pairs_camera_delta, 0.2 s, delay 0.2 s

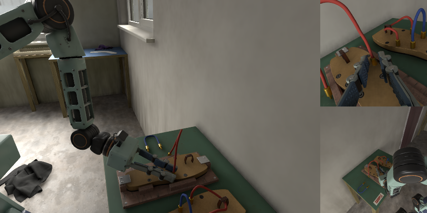R 27 198 590, 92 38 -5, -23 44 -87, 24. Base. Camera 1251, 0 -90 -44

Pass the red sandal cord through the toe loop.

position x=-27 y=-31 z=+4 rotation rx=+17.9 ry=+5.8 rz=+6.4 grip=+4 | base forward=+0 left=+0 turn_left=+0.0
